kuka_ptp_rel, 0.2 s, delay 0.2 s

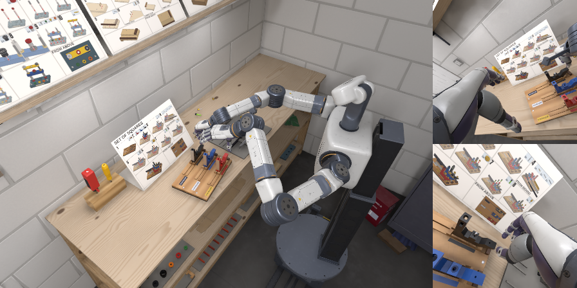R joints 92 2 -93 55 57 -71 68, 730 32 120, 4 0 -100, 99 -12 4, 11, tips 15 28 125, 15 65 126, 6 44 74, -10 40 66, -21 39 60. L joints 115 61 -80 112 74 -83 50, 551 267 358, 22 0 -98, -98 0 -22, 96, tips 15 12 123, 21 -106 124, 4 -106 125, -13 -107 122, -28 -104 102. Torso joints 667. Base. Camera 216 1123 1253, 26 -67 -70, -93 -36 -1

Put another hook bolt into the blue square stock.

R: PTP_REL {A1 0.57, A2 7.30, A3 -0.71, A4 6.49, A5 0.43, A6 0.20, A7 0.39}
R: GRIP(11.2)
L: PTP_REL {A1 0.16, A2 -0.01, A3 0.08, A4 -0.31, A5 0.18, A6 -0.08, A7 -0.34}
SET_torso({t1 -1.7})
